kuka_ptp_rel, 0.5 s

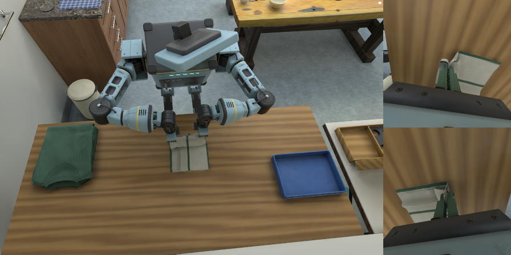R joints 121 31 -96 115 89 -83 -6, 431 -90 69, 0 2 -100, -100 -1 0, 4. L joints 112 28 -85 115 86 -93 -4, 424 71 83, 0 -2 -100, 100 -1 0, 3. Torso joints 374. Base. Camera 985 -55 1172, -49 6 -87, 12 99 1

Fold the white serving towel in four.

R: PTP_REL {A1 -2.81, A2 -0.20, A3 -1.52, A4 3.10, A5 -1.73, A6 0.99, A7 3.45}
R: GRIP(0.8)
L: PTP_REL {A1 -2.90, A2 0.70, A3 -3.15, A4 4.82, A5 -2.16, A6 2.38, A7 4.30}
L: GRIP(5.5)
